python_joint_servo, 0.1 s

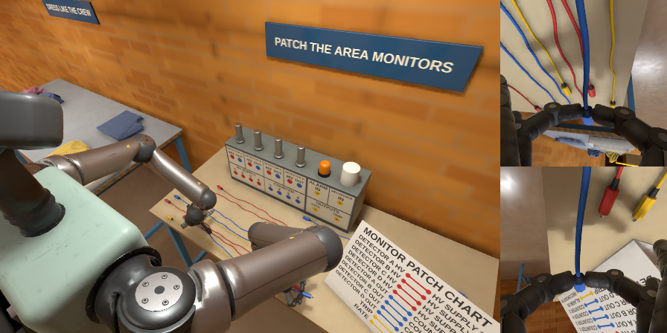R joints 70 24 -123 94 -82 -42 162, 441 -300 78, 23 -53 -82, 96 26 10, 8, tips 0 -18 130, 23 80 144, 0 8 130, -23 78 145. L joints 71 16 -125 87 -83 -36 164, 458 257 78, 21 54 -81, -97 24 -9, 7, tips 0 17 130, 23 -87 142, 0 -8 133, -23 -78 145. Torso joints 925. Base. Camera 53 -466 1071, 56 48 -68, 59 -80 -9
right.servo_j([1.229, 0.427, -2.153, 1.640, -1.431, -0.738, 2.826])
right.gripper.move(0.008)
right.move_thumb(0.000, -0.018, 0.130)
right.move_index(0.023, 0.080, 0.144)
right.move_middle(0.000, 0.008, 0.130)
right.move_ring(-0.023, 0.078, 0.145)
left.servo_j([1.247, 0.275, -2.174, 1.527, -1.448, -0.629, 2.866])
left.gripper.move(0.007)
left.move_thumb(0.000, 0.017, 0.130)
left.move_index(0.023, -0.087, 0.142)
left.move_middle(0.000, -0.008, 0.133)
left.move_ring(-0.023, -0.078, 0.145)
torso.move(0.925)
base.move(0.000, 0.000, 0.000)

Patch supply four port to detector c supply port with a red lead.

right.servo_j([1.186, 0.406, -2.142, 1.541, -1.403, -0.705, 2.825])
right.gripper.move(0.000)
right.move_thumb(0.000, -0.002, 0.119)
right.move_index(0.023, 0.077, 0.145)
right.move_middle(0.000, -0.013, 0.115)
right.move_ring(-0.023, 0.075, 0.146)
left.servo_j([1.216, 0.229, -2.193, 1.425, -1.413, -0.576, 2.887])
left.gripper.move(0.000)
left.move_thumb(0.000, -0.004, 0.115)
left.move_index(0.023, -0.089, 0.140)
left.move_middle(0.000, 0.023, 0.105)
torso.move(0.926)
